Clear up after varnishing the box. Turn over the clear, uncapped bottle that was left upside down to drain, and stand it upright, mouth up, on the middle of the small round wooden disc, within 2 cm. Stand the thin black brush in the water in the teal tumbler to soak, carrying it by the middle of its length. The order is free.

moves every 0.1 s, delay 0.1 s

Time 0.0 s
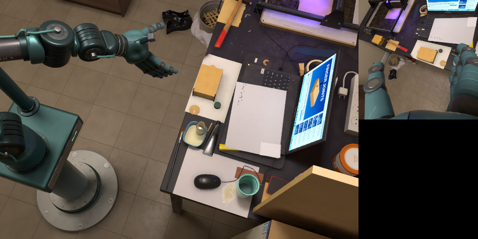C567 R490718398573560531512534407126t500424645i535574647m512574647r488574647l465574647

hold
Ri500503499l500503499
Ri500511495l500511495
Ri500517491l500517491
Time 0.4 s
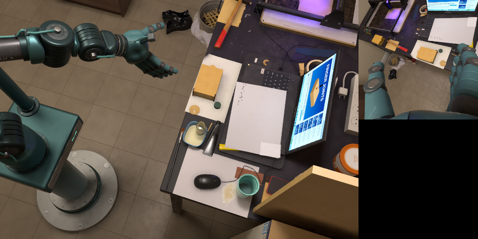C567 R490718398573560531512534407126t500424645i535577646m512574647r488574647l465577646

Ri500520489l500520489
hold
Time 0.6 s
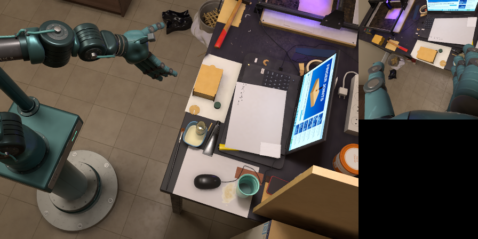C567 R490718398573560531512534407126t500424645i535589640m512574647r488574647l465589640

Ri500513491l500513491
Ri500507494l500507494
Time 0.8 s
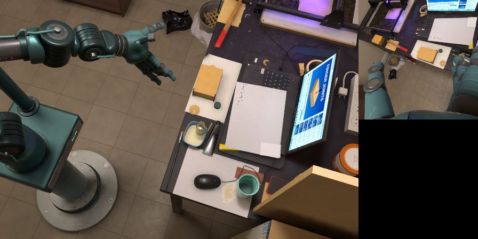C567 R490718398573560531512534407126t500424644i535597634m512574647r488574647l465597634

hold
Ri500504496l500504496
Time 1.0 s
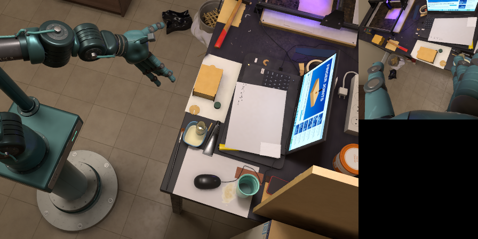C567 R490718398573560531512534407126t500424644i535599633m512574647r488574647l465599633

R500504497498499500500t500504500m500496500r500496500
R501511494496498501500t500507500m500493500r500493500
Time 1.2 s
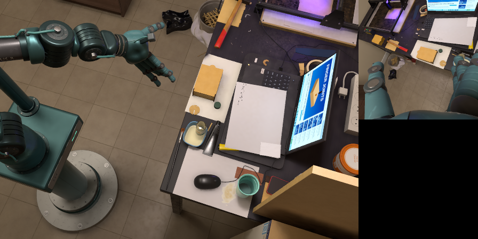C567 R490718398573561531512534407126t500424645i535599633m512573647r488573647l465599633

R502521488491497502500t500510500m500490500r500490500
R503530482487495502500t500511500m500490500r500490500
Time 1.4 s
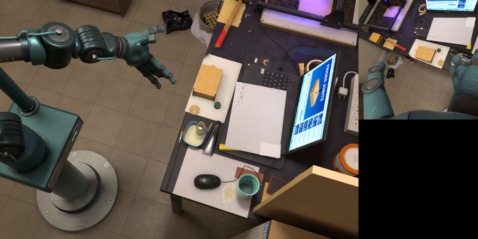C567 R491722396572563530514529405119t500430645i535599633m512567647r488567647l465599633

R504539476483492502500t500510499m500489499r500489499
R505546471480490504500t500508499m500489499r500489499
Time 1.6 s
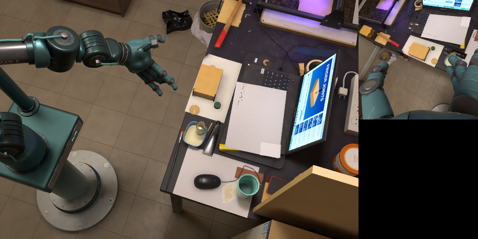C567 R491729391569567526518519403106t500436645i535599633m512560647r488560647l465599633

R506550468478488505500t500507499m500489499r500489499
R506552466478487506500t500506500m500490500r500490500
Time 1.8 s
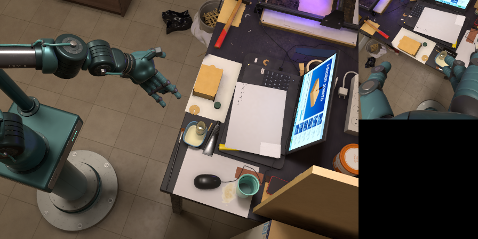C567 R492739385565573521525505403096t500439645i535599633m512553646r488553646l465599633

R506553466478486506500t500507500m500489499r500489499
R505553465479486507500t500508500m500488494r500488494
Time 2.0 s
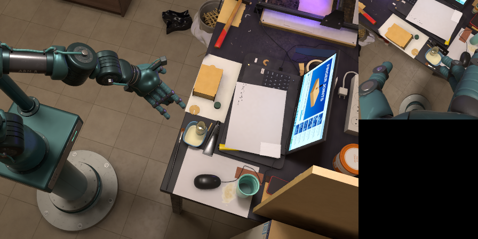C567 R493750378560578516535492407088t500442645i535599633m512548646r488548646l465599633

R505553466480485508500t500509499m500488489r500488489
R506552466482485509500t500510500m500489486r500489486
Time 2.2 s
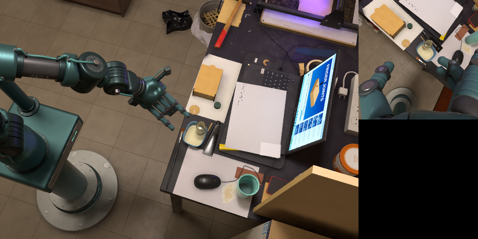C567 R494760371555583510545482412075t500446645i535599633m512539641r488539641l465599633

R507553466483484509500t500510496m500490489r500490489
R506553466484483510500t500511494m500490494r500490494
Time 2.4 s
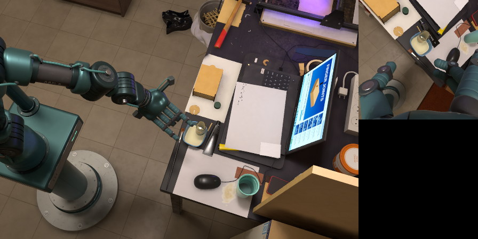C567 R495771364548587506555475420064t500450644i535599633m512532633r488532633l465599633

R506553467485482510500t500511490m500489498r500489498
R506554467486481510500t500510488m500490499r500490499
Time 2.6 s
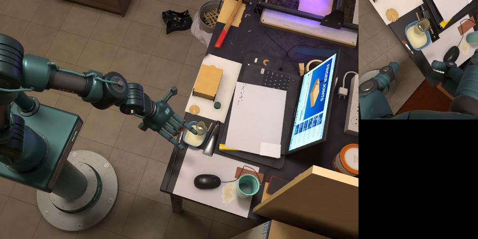C567 R496782358541591503566472431051t500458640i535599633m512527631r488527631l465599633

R506554469487481510500t500510488m500495500r500495500
R505553471488481510500t500510492m500495500r500495500
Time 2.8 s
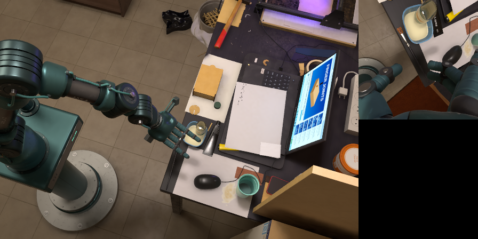C567 R497792351535594499577471443039t500464633i535599633m512522630r488522630l465599633

R504549475490482510500t500509496m500496500r500496500
R504543480492484508500t500508499
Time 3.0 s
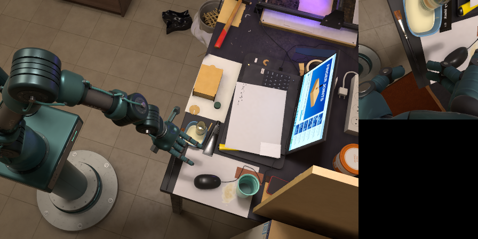C567 R498803346528596497585474455032t500469628i535599633m512520631r488520631l465599633

R503536486494487507500t500507500
R502529491496489505500t500507500
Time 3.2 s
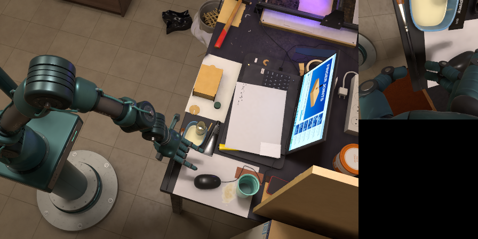C567 R498810343524597495591476465027t500473628i535599633m512518630r488518630l465599633

R501521495497492504500
R500514497498495502500t500505500
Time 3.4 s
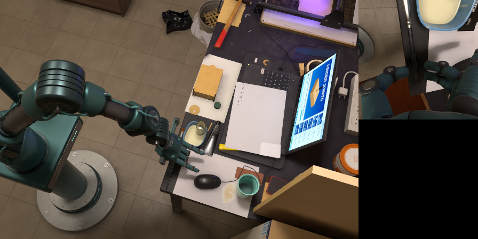C567 R498815341521598495593478471024t500476628i535599633m512518630r488518630l465599633

R500508499t500502499i500504497m500498499r500498499l500504497
R500503500500499500500t500506497i500501499m500494498r500494498l500501499
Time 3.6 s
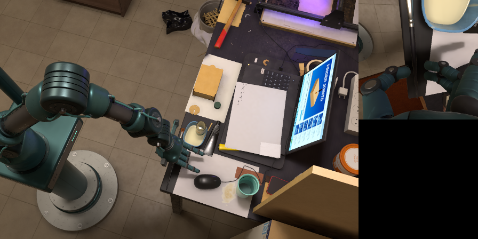C567 R498817341520598494594479473022t500478629i535599632m512517630r488517630l465599632

Rt500503500i500504497m500500501r500500501l500504497
Rt500504498i500501499m500498499r500498499l500501499
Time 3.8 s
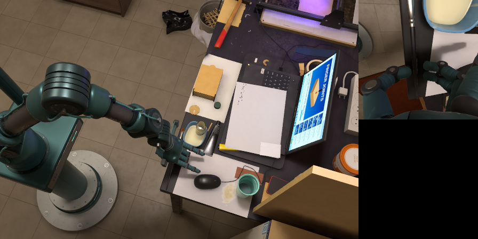C567 R499817341520598494594479474017t500480627i535600631m512514629r488514629l465600631

Rt500500501i500502498m500503501r500503501l500502498
Rt500500501i500501499l500501499
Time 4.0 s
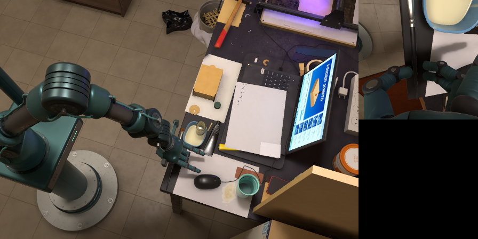C567 R499817341520598494594479474016t500481627i535601631m512515630r488515630l465601631

R499503500i500503497l500503497
R499505499
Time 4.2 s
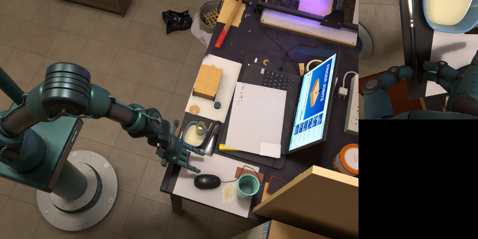C567 R498817341520598494594479473018t500480628i535600631m512517630r488517630l465600631

R499507499500500501500
R500506499
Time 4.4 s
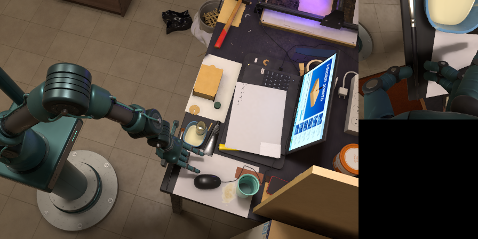C567 R498819341520598494594479473019t500480628i535601631m512517630r488517630l465601631

R500506500
R500506500
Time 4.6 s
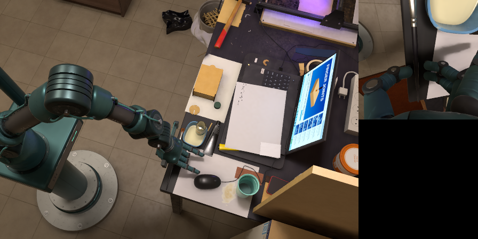C567 R498820341519598494594480473019t500480628i535601631m512517630r488517630l465601631

R500506500
R500505500
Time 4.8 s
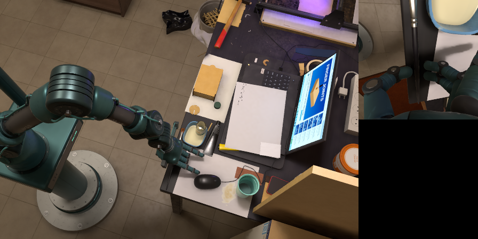C567 R498821341520598494594480473019t500480628i535601631m512517630r488517630l465601631

R500504500
R500500500
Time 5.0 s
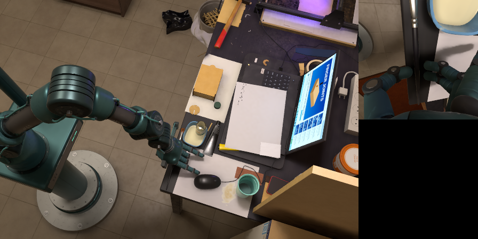C567 R498821341519598494594480473018t500481628i535601631m512517630r488517630l465601631

hold
hold
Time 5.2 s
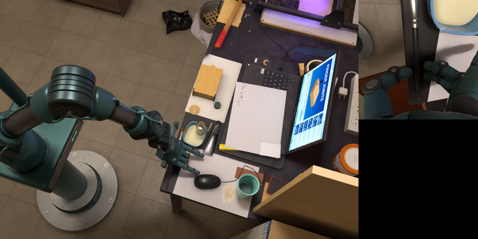C567 R498821341519598494594480473019t500480628i535601631m512517630r488517630l465601631

hold
hold
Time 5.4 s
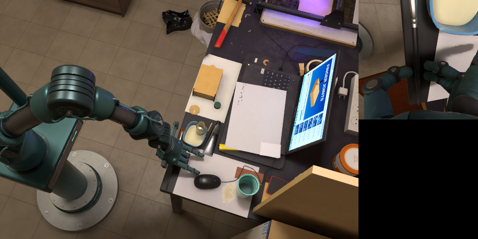C567 R498821341519598494594480473019t500480628i535601631m512517630r488517630l465601631

hold
Rt500504500i500502498m500497500r500497500l500502498
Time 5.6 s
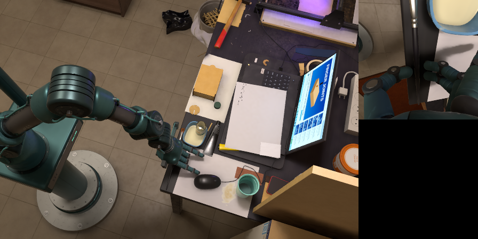C567 R498821341519598494594480473019t500481628i535601631m512517630r488517630l465601631

R500501500t500506500m500495500r500495500
hold
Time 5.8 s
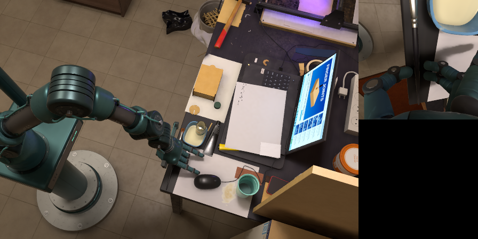C567 R498821341519598494594480473015t500482628i535600631m512515630r488515630l465600631

Rm500495500r500495500
Rt500503500m500495500r500495500
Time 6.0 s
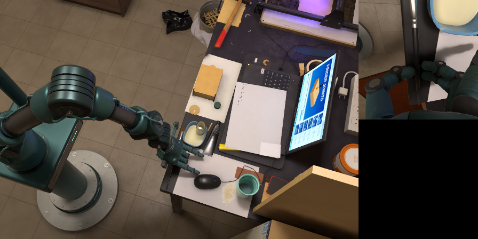C567 R498821341519598494594480473009t500485628i535600632m512513630r488513630l465600632

Rt500503500m500495500r500495500
Rt500503500m500495500r500495500
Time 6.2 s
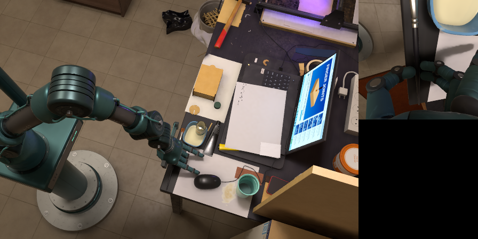C567 R498821341519598494594480473005t500486628i535600632m512510630r488510630l465600632

Rt500504500m500495500r500495500
Rt500500499m500500499r500500499
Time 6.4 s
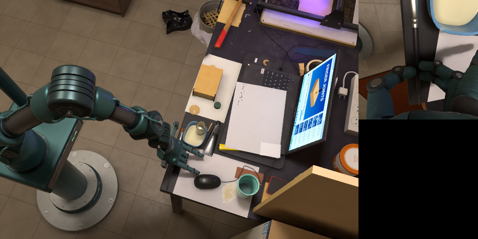C567 R498821341520598494594480473003t500487629i535600632m512508631r488508631l465600632

Rt500502498i500501499m500499498r500499498l500501499
Rt500503497i500498502m500498498r500498498l500498502
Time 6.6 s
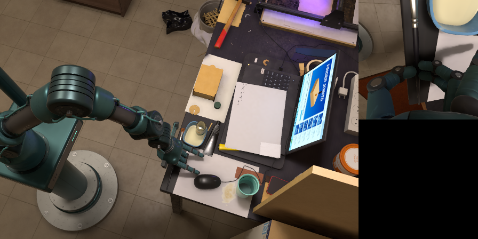C567 R498821341520598494594480473004t500487629i535600632m512509630r488509630l465600632

Rt500504498i500496503m500497499r500497499l500496503
R500499500t500504498i500495504m500496499r500496499l500495504
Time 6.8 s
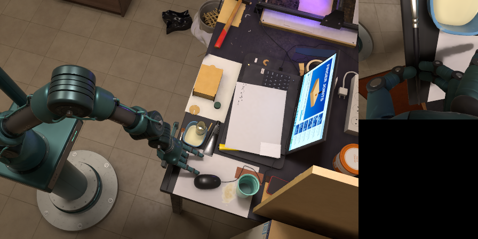C567 R498821341520598494594480473003t500487628i535598634m512509630r488509630l465598634

R500494500i500494504m500496498r500496498l500494504
R500487499500500499500t500505497i500493505m500495498r500495498l500493505
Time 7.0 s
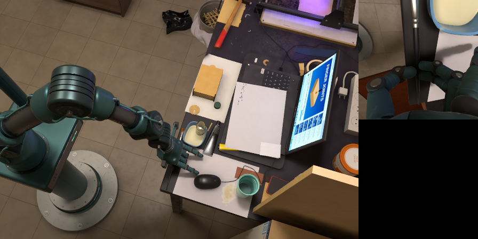C567 R498821341519598494594480473003t500487628i535595636m512508631r488508631l465595636

R501475498500498497500i500493504l500493504
R502465497499494493500i500493504l500493504
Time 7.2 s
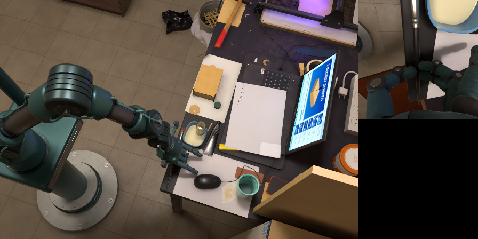C567 R498816341521598494594478474003t500487628i535590639m512508631r488508631l465590639

R507455493496487488500i500494504l500494504
R513450489493480484500i500493504l500493504
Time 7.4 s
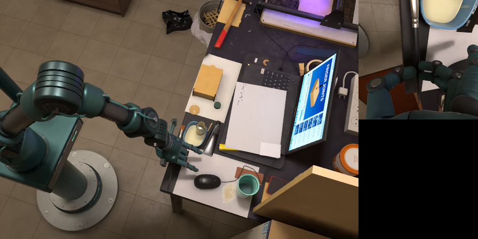C567 R499808340529596494594471482003t500487628i535586641m512508631r488508631l465586641

R520447484490476481500
R524448482488474480500i500497501l500497501
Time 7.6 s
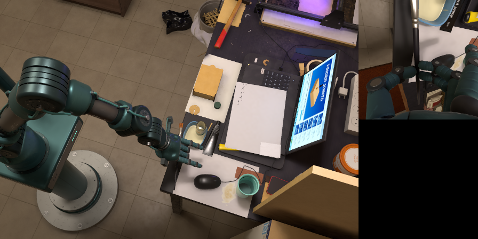C567 R503797337541591494591459499003t500487628i535582643m512508631r488508631l465582643

R530451480485475479500i500498501l500498501
R533454478482477479500i500498501l500498501
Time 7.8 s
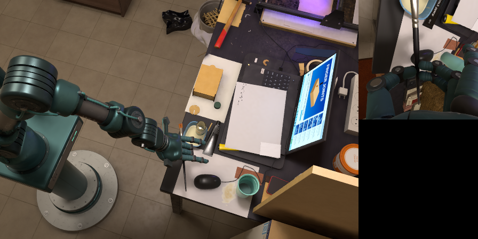C567 R509787333555583494583447520003t500487628i535581644m512508631r488508631l465581644

R536457476479479480500
R537459475478480481500
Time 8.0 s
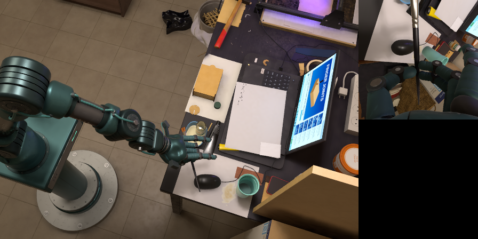C567 R516778328567574492571441539003t500487628i535580644m512508631r488508631l465580644

R540461474476481482500
R542464475474483482500
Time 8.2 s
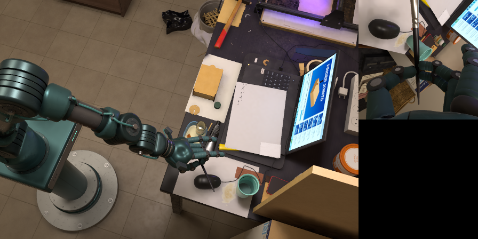C567 R524770323576564490557441557003t500487628i535580645m512508631r488508631l465580645

R545468476473485482500
R546472477472486483500
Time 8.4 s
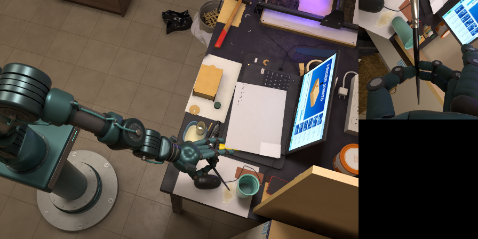C567 R533763318584552488543447573003t500487628i535580645m512508631r488508631l465580645

R548476477471488484500
R550481479471490484500
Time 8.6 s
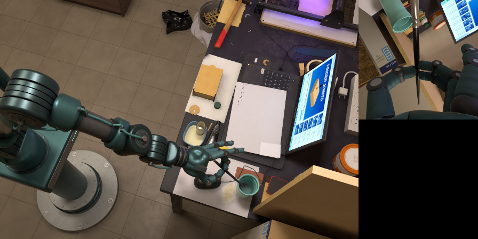C567 R543758313590541487531459586003t500487628i535580645m512508631r488508631l465580645

R549489483474492486500
R544496486478494488500
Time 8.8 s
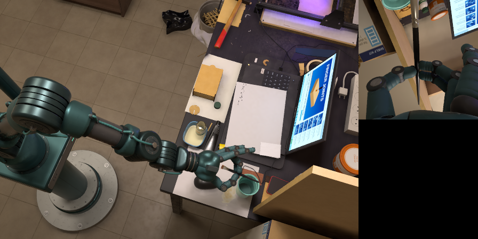C567 R553755309595529486522473594003t500487628i535580645m512508631r488508631l465580645

R536501490484496491500
R528504493490498494500
